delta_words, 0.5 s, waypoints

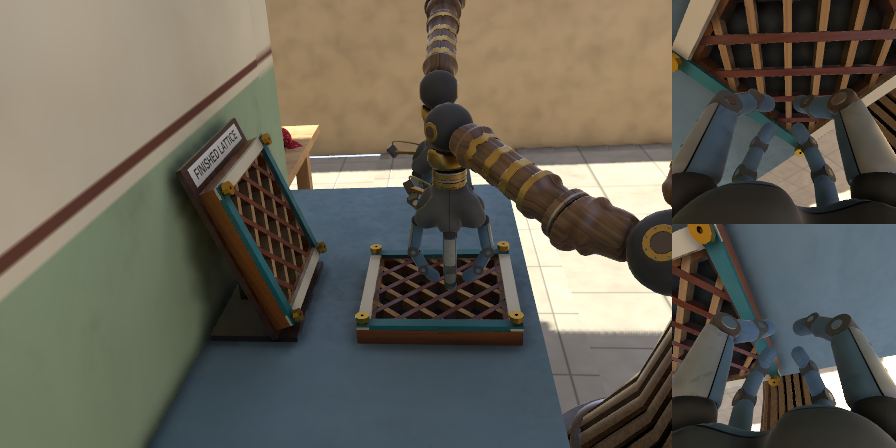R 184 608 1320, 0 100 0, 93 0 36, 39, tips 0 -30 179, 30 0 179, 0 29 179, -30 0 179. L 161 605 1050, 0 100 0, 18 0 98, 40, tips 0 30 179, 30 0 179, 0 -30 179, -30 0 179. Base. Camera 713, -4 42 91, 100 9 0

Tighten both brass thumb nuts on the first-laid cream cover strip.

R right 20 up 1 away 5 ccw 23 open 1t500500500i500500500m500500500r500500500 L right 1 ccw 1 close 1t500500500i501500500m500500500r500500500 B500500500
